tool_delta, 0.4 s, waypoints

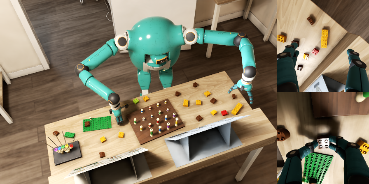R -235 1579 986, -1 100 0, 39 0 -92, 25, tips 0 -20 144, 12 22 146, -12 22 146. L 566 1454 1050, 1 100 0, 77 -1 -64, 126, tips 0 75 145, 12 -74 147, -12 -74 147. Base. Camera 2362, -5 79 61, 100 6 0

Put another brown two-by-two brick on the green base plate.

R491496485500500500485t500528487i500476491m500476491 L500501501500499500500 B500500500
